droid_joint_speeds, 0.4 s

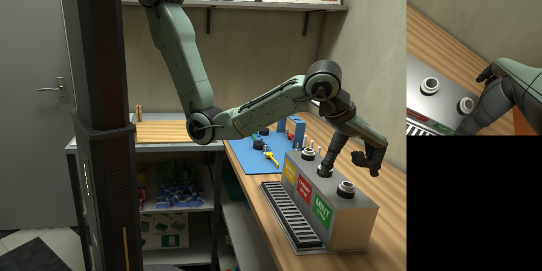R joints 71 20 106 24 -96 -32, 351 -493 199, 0 0 -100, 87 -50 0, 79, tips 19 -11 148, 19 122 149, 8 52 89, -13 49 80. Torso joints 771. Base. Camera -309 -800 533, 53 77 -37, 83 -56 3

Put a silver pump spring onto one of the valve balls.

[-0.34, -0.23, 0.37, -0.16, -0.04, 0.61, 0.53, 0.000, 0.035, 0.001, 0.000, -0.035, 0.001, 0.000, 0.000, 0.000, 0.000, 0.000, 0.000, 0.000, 0.000, 0.000, 0.000]
